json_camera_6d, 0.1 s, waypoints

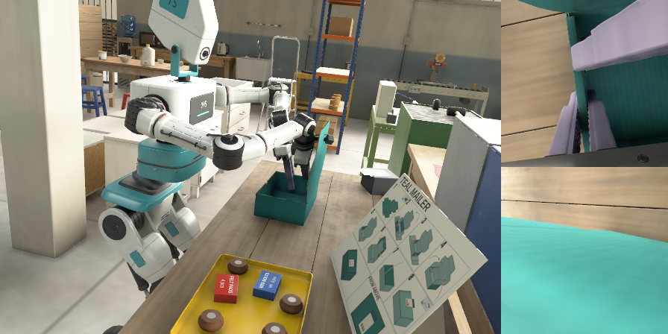R 204 32 1517, 13 64 75, -29 75 -59, 0. L 157 71 1558, 19 95 23, -30 28 -91, 10. Base. Camera 579, 9 -94 -32
{"right": {"position": [0.204, 0.032, 1.517], "rotation": [0.947, 0.145, -0.287, -0.294, 0.751, -0.591], "gripper": 0.000}, "left": {"position": [0.157, 0.071, 1.558], "rotation": [0.934, -0.100, -0.342, -0.303, 0.282, -0.910], "gripper": 0.010}, "base": [0.000, 0.000, 0.000]}

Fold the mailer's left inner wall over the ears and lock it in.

{"right": {"position": [0.200, 0.055, 1.520], "rotation": [0.945, 0.154, -0.287, -0.308, 0.708, -0.635], "gripper": 0.000}, "left": {"position": [0.159, 0.073, 1.558], "rotation": [0.937, -0.093, -0.336, -0.299, 0.283, -0.911], "gripper": 0.024}, "base": [0.000, 0.000, 0.000]}
